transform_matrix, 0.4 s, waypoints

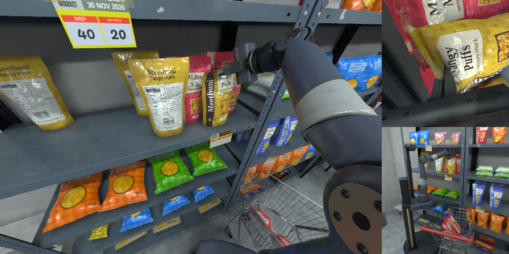R 554 173 1486, 60 69 -40, -27 -31 -91, 2. Base. Head 13 38. Camera 25 174 1616, 77 18 -61, 23 -97 0
matrix: 0.752 -0.266 0.603 0.554 -0.659 -0.305 0.688 0.173 0.001 -0.914 -0.405 1.486; gripper: 0.002
base: 0.000 0.000 0.000
head: 0.235 0.657

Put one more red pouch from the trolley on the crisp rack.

matrix: 0.753 -0.263 0.604 0.554 -0.658 -0.303 0.689 0.173 0.002 -0.916 -0.401 1.488; gripper: 0.000
head: 0.232 0.657
